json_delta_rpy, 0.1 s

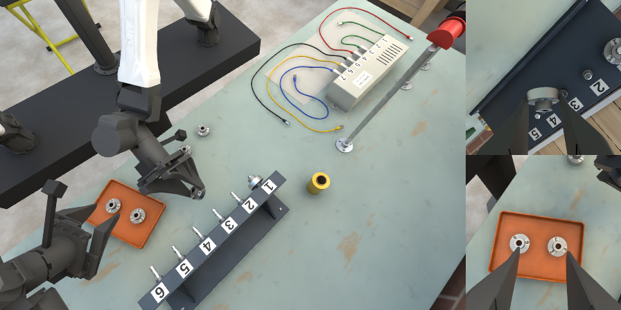R 384 -198 110, -27 45 -85, 86 51 0, 56. L 451 -15 85, 92 5 -38, 19 79 58, 37. Camera 635 -35 638, -33 23 -92, 61 79 -2

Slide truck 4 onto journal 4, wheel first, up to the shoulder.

{"right": {"grip": 0.74}, "left": {"position": {"x": 1.0, "y": -2.3, "z": 3.0}, "rotation": {"roll": 2.8, "pitch": -1.5, "yaw": -2.7}, "grip": 0.36}}
